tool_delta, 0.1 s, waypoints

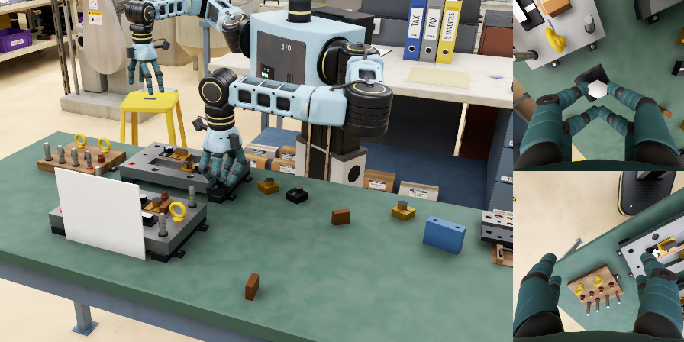R -341 500 1623, 0 100 0, 62 1 -78, 112, tips 19 -66 131, 19 66 131, -19 66 131, -19 -66 131. L -66 553 1083, 3 100 5, 70 -6 71, 17, tips 19 16 130, 19 -18 131, -19 -5 126, -19 5 126. Base. Camera 717, 1 44 90, 100 -1 0

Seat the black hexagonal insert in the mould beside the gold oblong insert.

R501500500500500500500t500500500i500500500m500500500r500500500 L585514502500502504485t500476488i500536478m500520487r500480488 B500500500
